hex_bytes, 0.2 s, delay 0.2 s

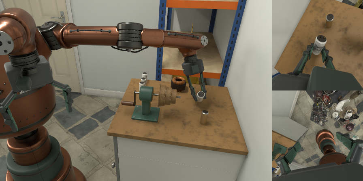R -270 391 466, 0 100 0, -83 0 -55, 138. L 322 590 886, 27 89 -36, -96 26 -7, 33. Camera 1556, 0 53 85, 100 0 0

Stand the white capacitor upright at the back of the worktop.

80080080080080080000085686B82F8529596C1FFF
